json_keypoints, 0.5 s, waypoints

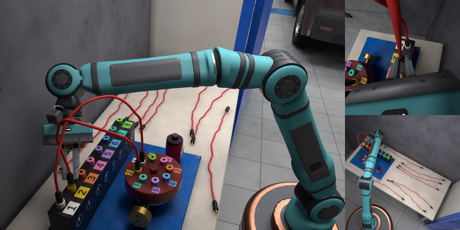R 856 333 157, -18 62 -76, 96 29 1, 14. Base. Camera 600 834 704, 4 -83 -56, -99 -10 7
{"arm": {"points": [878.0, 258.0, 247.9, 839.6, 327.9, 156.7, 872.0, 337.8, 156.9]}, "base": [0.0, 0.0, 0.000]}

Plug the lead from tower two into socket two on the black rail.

{"arm": {"points": [875.5, 263.8, 226.9, 844.7, 332.3, 132.8, 863.9, 338.2, 133.0]}, "base": [-0.1, -0.1, 0.000]}
